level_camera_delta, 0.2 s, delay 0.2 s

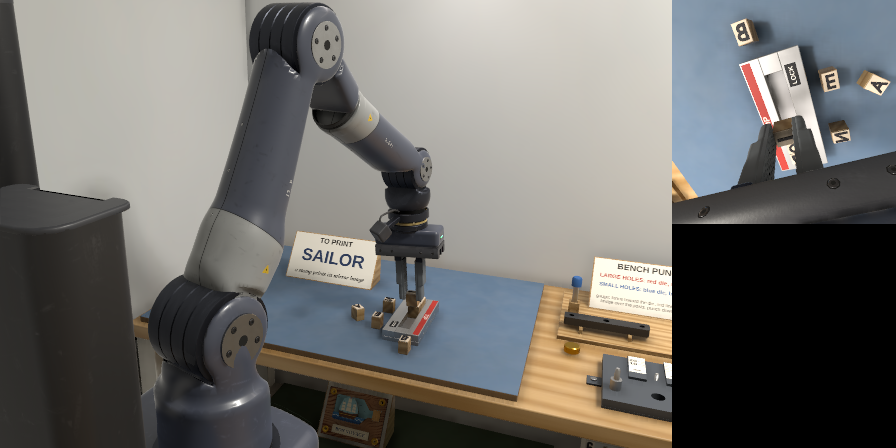R 136 458 1028, 8 100 -3, -92 8 38, 19. Base. Camera 537, 0 31 95, 100 0 0

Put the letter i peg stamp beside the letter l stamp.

R501512500499499499481 B500500500
